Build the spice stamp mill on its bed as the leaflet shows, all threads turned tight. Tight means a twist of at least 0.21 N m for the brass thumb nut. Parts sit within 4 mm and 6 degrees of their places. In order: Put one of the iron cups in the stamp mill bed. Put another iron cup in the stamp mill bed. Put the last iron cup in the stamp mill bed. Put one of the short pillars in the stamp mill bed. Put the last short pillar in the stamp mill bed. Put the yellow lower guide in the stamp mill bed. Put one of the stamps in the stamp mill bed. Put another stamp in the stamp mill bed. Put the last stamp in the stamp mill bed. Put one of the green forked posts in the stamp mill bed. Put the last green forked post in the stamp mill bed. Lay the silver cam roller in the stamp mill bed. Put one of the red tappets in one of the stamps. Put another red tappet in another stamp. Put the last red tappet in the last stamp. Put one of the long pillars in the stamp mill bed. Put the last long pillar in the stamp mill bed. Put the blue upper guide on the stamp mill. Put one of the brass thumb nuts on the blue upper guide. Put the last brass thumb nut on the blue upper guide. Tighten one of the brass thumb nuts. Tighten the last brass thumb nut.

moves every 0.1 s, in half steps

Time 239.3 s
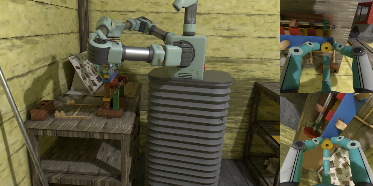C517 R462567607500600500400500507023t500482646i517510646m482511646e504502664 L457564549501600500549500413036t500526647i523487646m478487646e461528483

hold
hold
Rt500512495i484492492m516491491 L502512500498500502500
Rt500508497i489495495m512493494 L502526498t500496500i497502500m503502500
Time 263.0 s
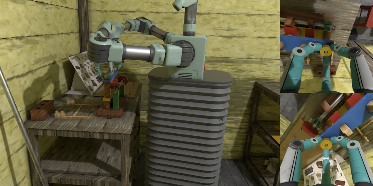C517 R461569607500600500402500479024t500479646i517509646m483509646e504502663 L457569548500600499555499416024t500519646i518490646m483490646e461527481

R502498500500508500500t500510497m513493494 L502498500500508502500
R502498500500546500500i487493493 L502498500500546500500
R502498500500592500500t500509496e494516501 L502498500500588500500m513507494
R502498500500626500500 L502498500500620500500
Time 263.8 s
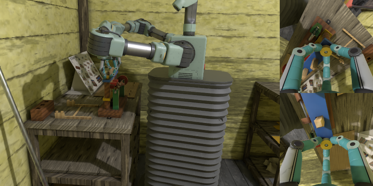C517 R461569608500600501441499581023t500480646i517509646m483510646e503505664 L457569548500600500448500415023t500519646i517490646m482491646e463520479

R502498500500640500500 L502498502498636500500
R502498502498640500500t500511495i485494492m514492492e492526503 L502498500498634500500i488508494m514506493
R502498502498638502500t500512495i483492491m516490491 L504498499498634500500
R504498501500638502500t500513494i481492490m518489490 L504498499500634498500
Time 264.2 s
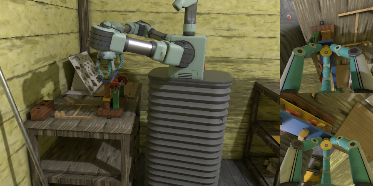C517 R461569608500600500521500598023t500480646i517509646m483510646e502509665 L457569549499600500402499479023t500519646i517490646m482491646e464515479

R504498499500638500500t500509496i487495494m512493494 L504498499500636498500m515506493
R504498499500640500500t500511496i485494493m514492493 L504498499500636498500t500488494i486509492m517507491
R504498499500640500500t500509496i487495494m512493494 L504498499500636500500t500487494i484510491m519508490
R504498501500640502500t500510496i486494493m513492493e492530501 L504498499500634500500t500486493i483510490m520509489
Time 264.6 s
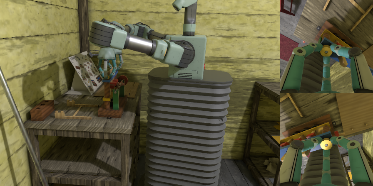C517 R461569608500600500587500550023t500480646i517509646m483510646e501512665 L457569549500600500418500557023t500519646i517491646m483491646e465512479

R504498499500638500500t500512495i484494492m515491492 L504498499500634500500m519508490
R504498499500638500500t500513494i482493491m517490491 L504498499498636500500
R502498500500638500500t500514493i481492490m518490490 L504496499498636500500
R504498499500640500500t500511495i484494492m515492492 L504498497500636500500
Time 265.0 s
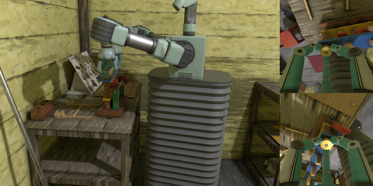C517 R461569608500600500595500470023t500480646i517509646m483510646e500517666 L457569549500600499485501599023t500519646i517491646m483491646e466508479

R504498499500640502500t500513494i482493491m517490491 L504498497500634500500
R504498499500640502500i481492490m518490490 L504498497500634500500
R504498499500638500500e491540497 L504498497498634500500
R502498500498638500500 L502498498498636500500
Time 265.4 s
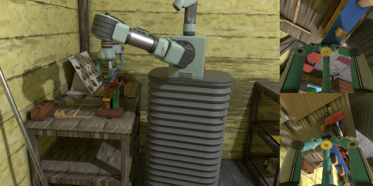C517 R461569608500600500541501409023t500480646i517509646m483510646e499522665 L457569549499600500561501579023t500519646i517492646m483491646e467505479

R502498500498638500500 L502496498498636500500
R502498500500638500500 L502498498500636498500i482508490m518509490
R502498498500638500500t500509496i486496494m512492494 L502498498500634498500
R502498498500640500500i485496493m513492493 L502498498500634498500
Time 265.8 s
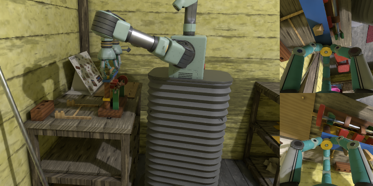C517 R461569608500600500460500408023t500480646i517510646m483510646e498528665 L458569549500600500599500510023t500519646i517491646m483490646e467503479

R502498500500632502500t500507498i489497496m509494496 L502496498500628500500t500490495i486506493m514507493
R502496500500592500500t500503499i496499499m504498499 L502496498500590500500t500497499i495502498m505503498
R502496500500548500500t500499500i501500500m500501500 L502496500500548500500t500501500i501500500m499500500
R502496500500514500500t500498500i502500500m499501500 L502496500t500502500i502500500m498499500
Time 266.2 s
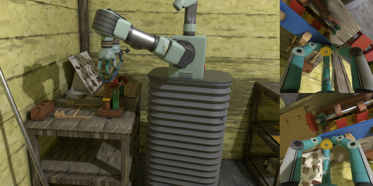C517 R461569608500600500420500440026t500479646i519510647m482511647e497532664 L457569549500600500592500461026t500521646i519490646m482490646e468501479

Rt500498499i502501499m498501499 Lt500503500i502499500m498498500
hold
Lm499499500
Ri501501500
R502496500500492500500t500499501i501501501m498500501 L502496500500492502500t500501500i501499500m499500500
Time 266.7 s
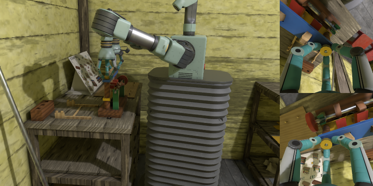C517 R461569607500600500420500440030t500477645i520511646m481512646e497532664 L457569548500600500592500461030t500523646i521489646m480488646e468501480

R502488500500456500500i501501501 L502488500500452502500m498499500
R502480500500414500500t500498501 L502480502500406502500t500501500i501499500
R502480502500382500500i501501500 L502480502500372500500
R502488502500370500500 L502488502500360500500i500499500
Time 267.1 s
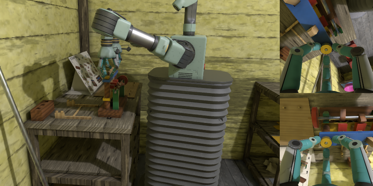C517 R461567607500600500450500413033t500475646i521512647m479512647e498527664 L457566548499600500600501504033t500524646i522488646m479488646e468501479

R502496502500368500500e504470501 L502496500500358500500
R502498500500368500500 L502498500500356502500
R502498500500368500500 L502498500500356502500
R504496499500368500500 L502498500500356502500
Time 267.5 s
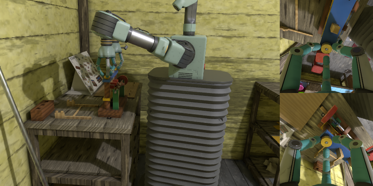C517 R461566608500600500527500404033t500475646i522512647m479512647e499521665 L457566548500600499562501578033t500524646i521488646m478487646e467503479

R504498499500368500500 L502496502500358502500
R504498499500368500500 L504496501500358500500
R502498502502368500500 L502498502502358500500
R502496502500370500500e504480497 L502498500502356500500
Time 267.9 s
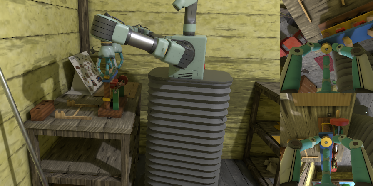C517 R461567607500600500588500452033t500475646i522512647m479512647e500516665 L457566549500600499482501598033t500524646i521488646m478487646e466506479

R502496502500370500500 L502498500500356502500
R502498500500368500500 L502498500500358502500
R502498500500368500500 L504498501500358502500
R504498499500368500500 L504498501500358500500
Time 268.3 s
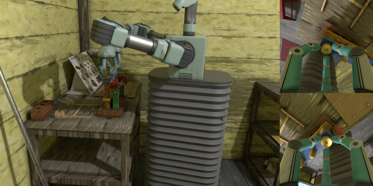C517 R461566608500600500596500529033t500475646i522512647m479512647e501512665 L457566549499600500414500550033t500524646i521488646m478487646e465510479

R504498499500368500500 L504498499500358500500
R502496502500368500500 L502498500500358500500
R502498502500368500500 L502498500500356500500
R502498502500368500500 L502498502500356500500
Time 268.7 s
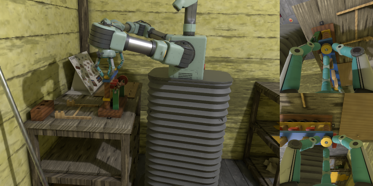C517 R461566608500600500546500589033t500475646i522512647m479512647e502508665 L457566548500600500405500467033t500524646i521488646m478487646e464514479

R502498500500368500500 L502496502500356502500
R502496500500368500500 L502498502500358502500
R502496500500368500500 L502498500500358502500
R502500500500368500500 L502500500500358500500
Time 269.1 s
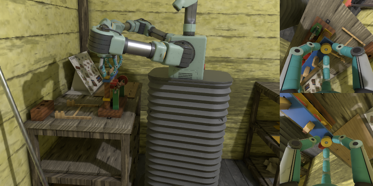C517 R461566608500600500469500595033t500475646i522512647m479512647e503505664 L457566549499600500463499407033t500524646i521488646m478487646e463519480

R504508499500368500500 L504506499500358500500
R504516499500376500500t500504500i496498500m504498500 L502514502500366500500t500497500i497502500m503502500
R504514501500412500500 L502516502500404500500i496502500
R502508502t500505500i495497500m505498500 Lt500496500i496502500m503502500
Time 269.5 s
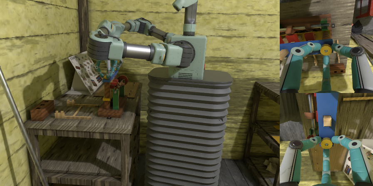C517 R461569607500600500414500550028t500478646i519511647m481511647e503504664 L457568549500600499540499408029t500522646i519489646m480489646e461525481

Rt500505500i495497500m500500499 L502502500t500496500i496502500m503502500
R502500500500498500500t500501500i499499499m501499499 Lt500501501i500499500m503502501
Rt500506497i491495495m510494495 Lt500502500m504502500
Rt500511494i485491491m517490492 Lt500494498i491505496m507504497
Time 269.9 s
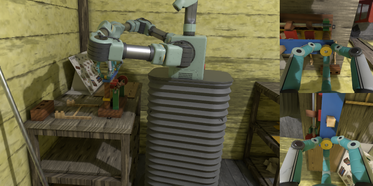C517 R461569607500600500411500545025t500480646i518511647m482510646e503504664 L457569549500600500546500411028t500522647i520488647m482490647e461526481

Ri484490492 Lt500488495i484509492m513507492
Rt500511495 Li485509493m512507493
Rm515491492 Lt500488495i484509492m514508492
R504498499500526500500t500512495i485490492m516491492e494512499 L502496500500524500500t500489495
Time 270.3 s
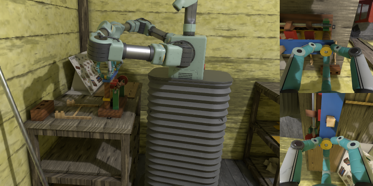C517 R461569608500600500411500546023t500480646i517510646m483510646e503504664 L457569549500600499545499411023t500519646i518490646m484490646e461526481

R504498499500570500500i484490491 L502496500500568500500i484508492
R504498499500610500500t500513494m517490491 L502496500500610500500
R502498500500632502500t500514493i481489489m518488489 L502496500500632500500
R502498500500638502500t500515493i480489489m519487489 L502496500500638500500
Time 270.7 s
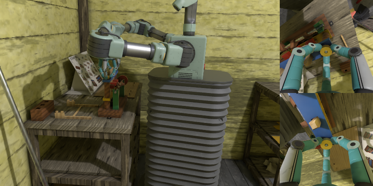C517 R461569608500600500455499589023t500481646i517510646m484510646e503506664 L457569549500600499484499401023t500519646i517489646m483491646e462522480

R502498500500638500500i480488488 L502496500500638500500
R502496500498638500500t500516492i480488488m520487488 L504496499500638500500t500488495i484510492m516508492
R502496500498638500500 L504496499500638500500t500487494i482511490m518509490
R502496500500640502500e492526501 L504496499500640500500t500489495i484510492m516508492
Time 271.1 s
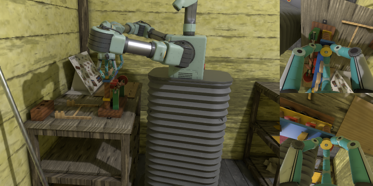C517 R461569608500600500536500593023t500481646i517510646m484510646e502509665 L457569549500600500416499445023t500519646i517489646m483491646e463517479

R502496500500640502500 L502496500500640500500i485509492m515507492
R502496500500640502500 L502496500500638500500
R502496500500638500500 L502496500500638500500t500487494i484510491m518508491
R502496500500626500500 L504496499498638500500t500489495i486509492m516506492
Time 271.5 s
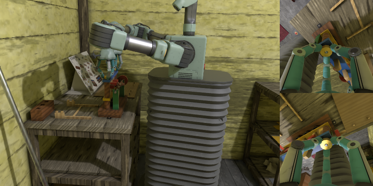C517 R461569608500600500593500536022t500481646i517510646m484510646e501513666 L457569549500600500403500525023t500519646i516489646m482491646e464513479

R502496500500604500500m519486488 L504496499498640500500
R502496500500584502500 L504496499498626500500t500487494i484510491m518507490
R502496500500574502500 L504496499500604498500t500486493i482511490m520508489
R502496500500570500500 L504496499500584498500t500484492i480513488m522509488
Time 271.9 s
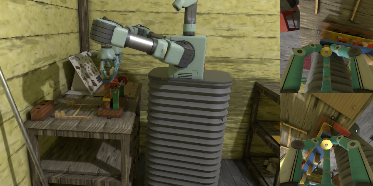C517 R461569607500600501599500485023t500481646i517509646m484511646e500516665 L457569549500600500444500583023t500519646i516489646m483491646e465509479

R502496502500570500500 L504496499500574500500
R502496502500570500500i478490488m517484489 L504496499500570500500
R502496502500570502500e493522497 L504496499500570500500
R502496502500570502500 L504496499500570500500
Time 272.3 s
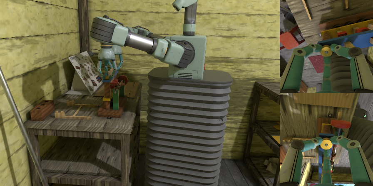C517 R461569607500600501584500446023t500481646i517509646m484511646e500518665 L457569549500600500483500599023t500520646i515488646m482492646e466508479

R502496502500570500500 L504496497498570500500
R502496502500562500500 L504496497498560500500t499484492i483515489m524506488
R504496501500548500500i476493487m516481488 L502494498498546500500t499484492i484517488m524503488
R504496501500534500500 L502494500500532500500t499484492i485518489m525500489
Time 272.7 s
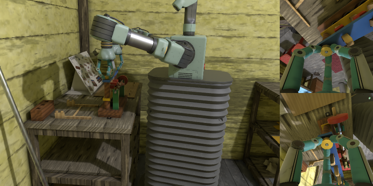C517 R461569607500600500561501421022t500481646i520506646m485510646e499521665 L457569549500600499517501598022t500519646i513487646m482496645e466506479

R506496501500526500500i474495487m515483489 L502494500500526500500
R504498499500498500500 L504498499500498500500t499484492i486520489m525498489
hold
Ri473496487 Lt499484492i486521488m526497489
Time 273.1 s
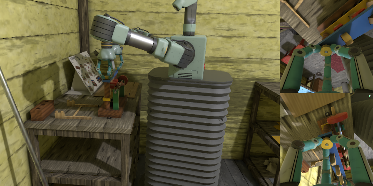C517 R461569607499600500560501420022t500481646i519507646m484508646e499522665 L458569549500600500519500598022t500519646i515487646m483495645e466506479

hold
hold
L500496500500524500500t499484492i484522487m525497489
L500496500500548500500t499484492i485522487
Ri473496487m517487489 L502496500500566500500t499484493i485523487m525496489
